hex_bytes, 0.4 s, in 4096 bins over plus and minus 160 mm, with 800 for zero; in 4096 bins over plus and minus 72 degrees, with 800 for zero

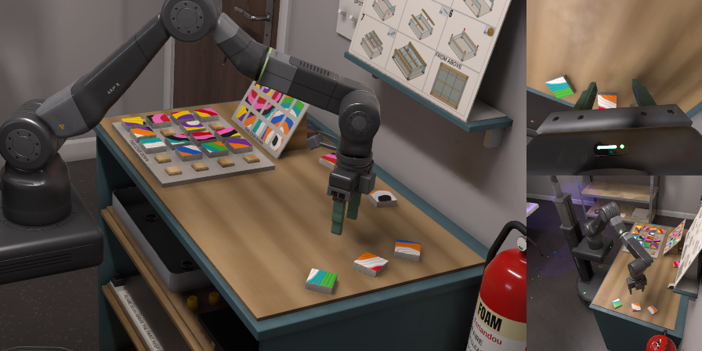R 223 827 1469, -1 100 0, 48 0 88, 64. Base. Camera 905, 3 45 89, 100 -7 0

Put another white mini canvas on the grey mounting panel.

4BD6EC88B7FC80389D6AF800800800
